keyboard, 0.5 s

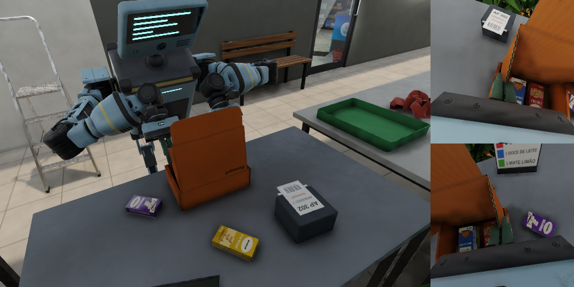R -156 417 576, 29 73 -62, -91 1 -41, 2. L 43 425 670, 33 73 -60, -87 0 -49, 2. Base. Camera 572, -3 54 84, 100 6 0

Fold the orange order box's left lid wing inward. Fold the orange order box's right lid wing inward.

R> a9 f28 w18 k17 e1 l9 x2 L> a10 f27 w19 k17 q1 l8 x1
